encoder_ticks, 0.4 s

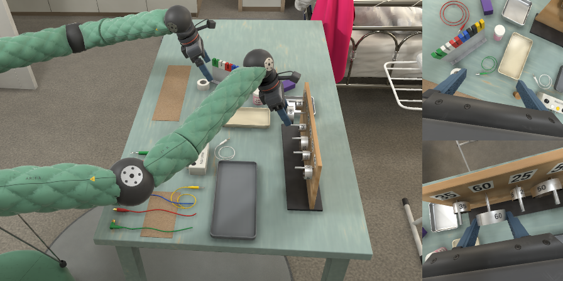R joints 77 5 -60 49 -142 87 54, 1096 -20 126, 44 -15 -89, -32 -95 0, 59. L joints 69 42 -56 94 -119 90 33, 910 257 166, 42 -7 -91, -16 -99 0, 110. Torso joints 543. Base. Camera 638 -993 978, 16 73 -67, 97 -24 -4
2925,2109,1370,2606,438,3033,2660,59,2838,2521,1409,3117,697,3071,2426,110,543,0,0,2048

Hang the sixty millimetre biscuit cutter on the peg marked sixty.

2932,2092,1367,2547,438,2996,2637,50,2838,2521,1409,3118,697,3071,2427,110,543,0,0,2048
